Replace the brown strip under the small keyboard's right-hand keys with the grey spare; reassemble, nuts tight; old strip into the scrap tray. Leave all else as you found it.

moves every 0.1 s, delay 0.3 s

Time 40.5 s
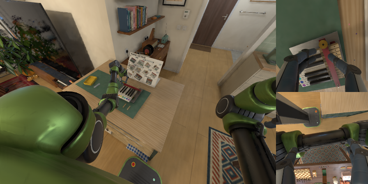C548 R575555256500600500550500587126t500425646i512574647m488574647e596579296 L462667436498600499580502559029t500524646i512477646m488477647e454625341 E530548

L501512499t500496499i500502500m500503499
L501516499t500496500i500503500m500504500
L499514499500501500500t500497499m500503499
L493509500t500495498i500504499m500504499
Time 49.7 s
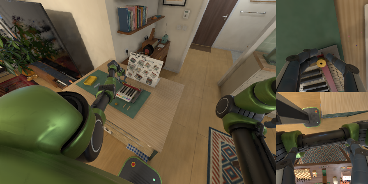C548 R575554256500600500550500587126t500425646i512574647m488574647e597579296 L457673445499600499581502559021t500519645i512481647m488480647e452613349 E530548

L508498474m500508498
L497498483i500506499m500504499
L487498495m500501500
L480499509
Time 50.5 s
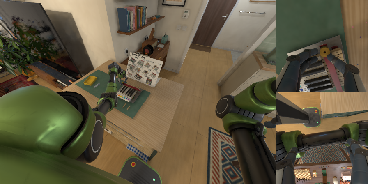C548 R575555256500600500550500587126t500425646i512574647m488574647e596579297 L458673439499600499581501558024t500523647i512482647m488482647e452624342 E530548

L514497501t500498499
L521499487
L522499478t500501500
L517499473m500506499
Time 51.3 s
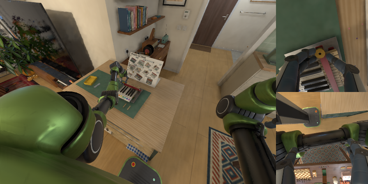C548 R575555256500600500550500587126t500425646i512574647m488574647e597579296 L462673440498600499581502559024t500519645i512476648m488480647e454621344 E530548

L480500518i500501500m500499500
L485498523i500499500
L492498521t500495499
L504497512t500494499
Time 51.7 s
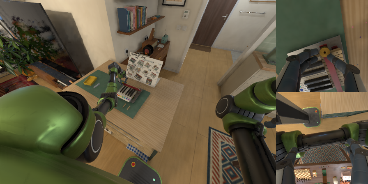C548 R575555256500600500550500587126t500425646i512574647m488574647e596579297 L458673439499600499581501558023t500523646i512482646m488482647e452624342 E530548

L515498501t500498499
L521499488t500499500
L522499478t500501500
L517499473m500506499
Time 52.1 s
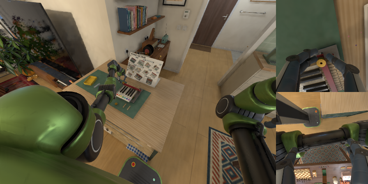C548 R575554256500600500550500587126t500425646i512574647m488574647e597579296 L457673445499600499581502559020t500519645i512482646m488481646e451612349 E530548

L508498474i500501500m500508498
L497498483m500504499
L487499495i500506499m500501500
L480499509
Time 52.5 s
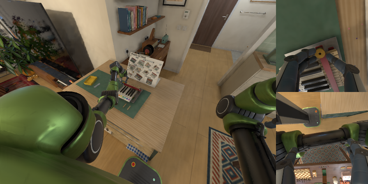C548 R575555256500600500550500587126t500425646i512574647m488574647e597579296 L462672440498600499581502559024t500520645i512476647m488480647e454621344 E530548

L480500518i500501500
L485499523t500498500
L492499521i500499500
L504498512t500494499
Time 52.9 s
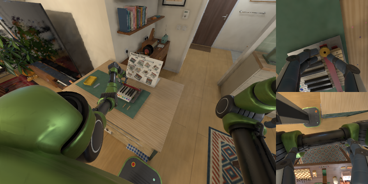C548 R575555256500600500550500587126t500425646i512574647m488574647e596579297 L458672439499600499581501558024t500523646i512482646m488482646e452624342 E530548

L515497501t500498499
L521498487
L522499478t500501500
L517499473
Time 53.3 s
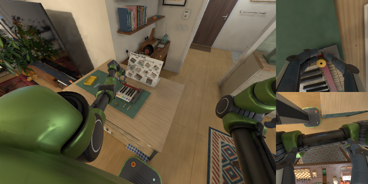C548 R575554256500600500550500587126t500425646i512574647m488574647e597579296 L457673446499600499581502559020t500519645i512482646m488482647e451612349 E530548

L508498475i500501500m500508498
L497499483i500506499m500503499
L487499495i500506499
L480500509m500499500
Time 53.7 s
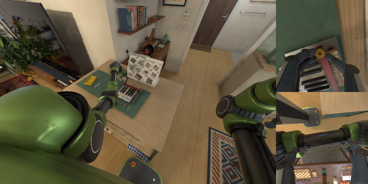C548 R575555256500600500550500587126t500425646i512574647m488574647e597579296 L462672439498600499581502559023t500520645i512477648m488481647e454623342 E530548

L480500518i500500499
L485499523t500498500i500499500
L492499521i500499500
L505498512t500495499
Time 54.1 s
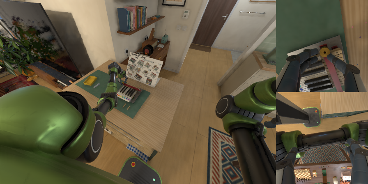C548 R575555256500600500550500587126t500425646i512574647m488574647e596579297 L458672439499600499581501558024t500523646i512482647m488482646e452624342 E530548

L514497501
L514498489501500499500t500499500
L509498483t500501500m500502500
L504499485m500505499
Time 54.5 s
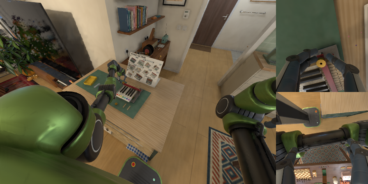C548 R575554256500600500550500587126t500425646i512574647m488574647e597579296 L457673446499600499581502559021t500519645i512482646m488481646e451612349 E530548

L501499491501500499500m500506499
Lm500503499
Lm500501500
Lt500499500
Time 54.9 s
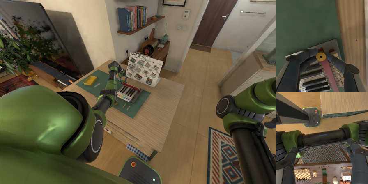C548 R575555256500600500550500587126t500425646i512574647m488574647e596579296 L459672442500600500581501559022t500520645i512482646m488480647e452619346 E530548

hold
hold
L501499497
Lt500499500
hold
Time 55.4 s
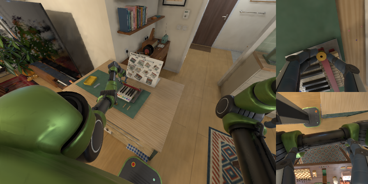C548 R575555256500600500550500587126t500425646i512574647m488574647e596579296 L459672442500600500581500559022t500520646i512482646m488481647e452620344 E530548

L501498498
hold
hold
Li500501500m500502500
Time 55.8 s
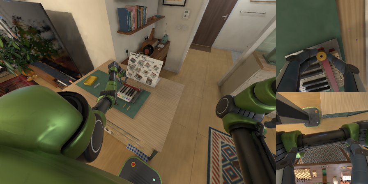C548 R575555256500600500550500587126t500425646i512574647m488574647e596579296 L459673441500600500581500559021t500520646i512482646m488481647e452620344 E530548

Li500505500m500506500
hold
Li500502500m500500499
Lt500494498i500502499m500503498
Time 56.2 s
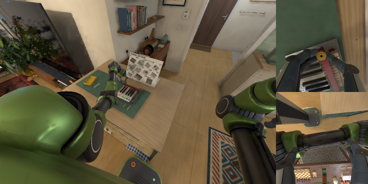C548 R575555256500600500550500587126t500425646i512574647m488574647e596579296 L459672441500600500581500559021t500520646i512482646m488481647e452620344 E530548

Lt500489496i500505498m500507497
Lt500486495i500508497m500511497
L500498498500494500500t500491497i500506498m500508498
L500498498500486500500m500509497
L500498498500480500500
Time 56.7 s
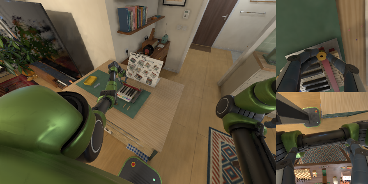C548 R575555256500600500550500587126t500425646i512574647m488574647e596579296 L459672441500600500581500559019t500519645i512483647m488483647e452620344 E530548

L500498498500478500500
L500496498500477500500i500507497
L500495498500477501500t500491497
L500494498501483501500t500490496i500508497m500510496
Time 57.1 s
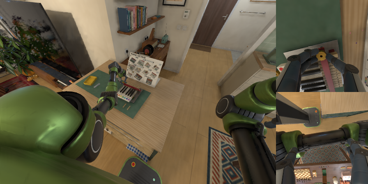C548 R575555256500600500550500587126t500425646i512574647m488574647e596579296 L459672441500600500570500571017t500518645i512484647m488483647e453624342 E530548

hold
L501498499501497500500
L501498499500499500500
hold
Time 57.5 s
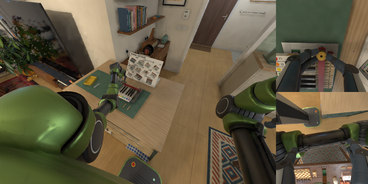C548 R575555256500600500550500587126t500425646i512574647m488574647e596579296 L459671441500600500552500585017t500518645i512484646m488483647e454626340 E530548

Lt500489496
Li500508497m500510496
L498495496m500511496
L495490493i500509497
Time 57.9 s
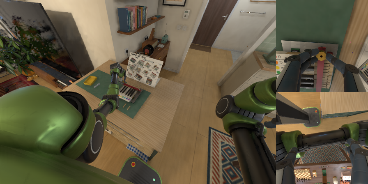C548 R575555256500600500550500587126t500425646i512574647m488574647e596579296 L459671441500600500550500587017t500518645i512484646m488483647e455626340 E530548

L489488487500501500500
L483490480500502500500
L475494472500503500500
L468496466500503500500
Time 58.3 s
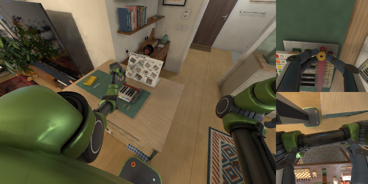C548 R575555256500600500550500587126t500425646i512574647m488574647e596579296 L458670440500600500550500587017t500518645i512484646m488483646e454627339 E530548

L463497460500504500500
L459498456499504500500
L456499452499505500500
L455499451499505500500
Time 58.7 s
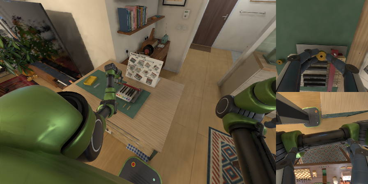C548 R575555256500600500550500587126t500425646i512574647m488574647e596579296 L449668431500600501553499585017t500518645i512484646m488483646e451633333 E530548

L454500451499505500500
L454501451499505500500
L457508454499504500500
L461516458500504500500
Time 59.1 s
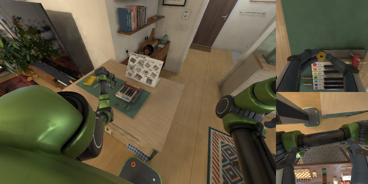C548 R575555256500600500550500587126t500425646i512574647m488574647e596579296 L434667415500600501557499582017t500518645i512484646m488483646e445641323 E530548

L471526468
L482533479
L492534490499501501500
L498531496
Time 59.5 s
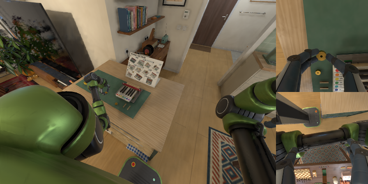C548 R575555256500600500550500587126t500425646i512574647m488574647e597580296 L419671400500600501562499579017t500518645i512484646m488483646e440647313 E530548

L500523498
L500517498500500500500
L500509499
hold
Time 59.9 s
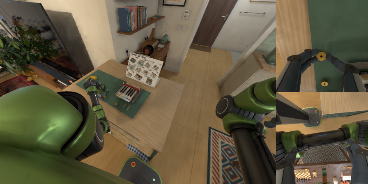C548 R575555256500600500550500587126t500425646i512574647m488574647e597580296 L416683396500600500563500578017t500518645i512484646m488483646e440650307 E530548

hold
hold
hold
hold
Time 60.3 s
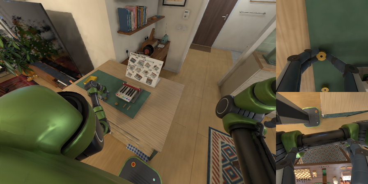C548 R575555256500600500550500587126t500425646i512574647m488574647e597580296 L416687397500600500563500578017t500518645i512484646m488483646e441650306 E530548

hold
L500498499
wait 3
Lt500493498i500506498m500507498
Lt500498500i500501500m500502500
Lt500501500i500499500m500499500
Lt500502500i500498500m500498500
Lt500503499i500497499m500497499
Lt500503500i500497500m500497500
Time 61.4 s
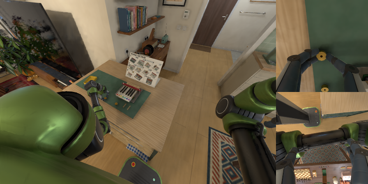C548 R575555256500600500550500587126t500425646i512574647m488574647e597580296 L416686397500600500563500578018t500519645i512484646m488483647e441650306 E530548

Li500497500m500497500
Li500497500m500497500
Lt500501500i500497500
L501496499t500501500
